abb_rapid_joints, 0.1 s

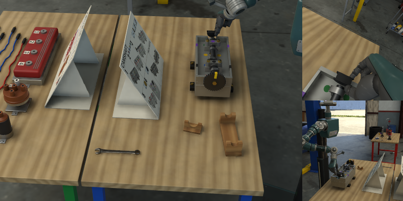R joints 38 67 -64 115 28 -84 128, 477 -322 157, 21 16 -97, 34 -94 -8, 6, tips 15 32 124, 15 61 125, 6 45 63, -10 43 55, -22 42 51. Torso joints 861. Base. Camera -17 1504 1308, 32 -70 -64, -91 -41 0
MoveAbsJ [38.4,66.9,-64.4,115.3,27.9,-83.6,128.0], vmax, fine, tool0;
g_MoveTo 6.4;
Set_thumb [15.0,31.7,123.8];
Set_index [15.5,61.3,124.7];
Set_middle [6.5,44.8,62.5];
Set_ring [-10.0,43.3,55.5];
Set_little [-21.8,41.7,50.8];
Set_torso [860.6];
Set_base [0.0,0.0,0.0];

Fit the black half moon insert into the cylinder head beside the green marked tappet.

MoveAbsJ [38.0,66.7,-64.5,114.7,27.6,-83.3,128.4], vmax, fine, tool0;
g_MoveTo 0.0;
Set_thumb [15.8,43.6,120.3];
Set_index [17.3,49.0,120.5];
Set_middle [6.4,44.8,62.5];
Set_ring [-10.1,43.6,55.2];
Set_little [-21.1,41.1,50.9];
Set_base [0.2,-0.1,0.0];
